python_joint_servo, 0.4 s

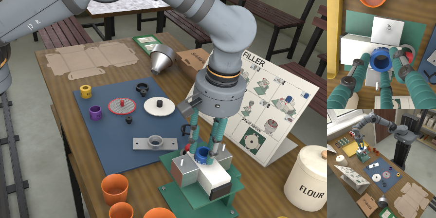R joints 40 -11 50 72 -18 69 -96, 581 -316 212, -1 2 -100, -74 67 2, 40. Torso joints 927. Base. Camera 206 -679 710, 45 66 -60, 85 -52 7
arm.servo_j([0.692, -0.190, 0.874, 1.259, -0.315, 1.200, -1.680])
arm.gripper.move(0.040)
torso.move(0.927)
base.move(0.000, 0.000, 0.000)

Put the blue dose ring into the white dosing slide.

arm.servo_j([0.693, -0.193, 0.893, 1.277, -0.298, 1.152, -1.664])
arm.gripper.move(0.030)
